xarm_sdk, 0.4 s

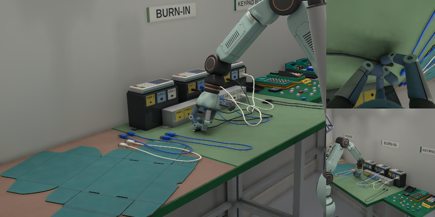R 445 158 800, 7 33 -94, 21 92 34, 14, tips 0 27 98, 9 3 130, -9 3 130. Base. Camera -580 1333 1338, 69 -67 -27, -70 -71 -6
arm.set_servo_cartesian([445.0, 158.2, 800.1, 160.3, -0.2, 167.5])
arm.set_gripper_position(84)
arm.move_thumb(0.0, 26.8, 98.1)
arm.move_index(8.7, 3.1, 130.3)
arm.move_middle(-8.7, 2.6, 129.9)
base.move(0.0, 0.0, 0.0)

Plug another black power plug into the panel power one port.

arm.set_servo_cartesian([444.9, 158.2, 800.1, 160.3, -0.2, 167.5])
arm.set_gripper_position(0)
arm.move_thumb(0.0, 26.8, 98.3)
arm.move_index(0.5, 1.4, 124.5)
arm.move_middle(-0.2, 1.9, 124.2)
base.move(0.1, 0.0, 0.0)
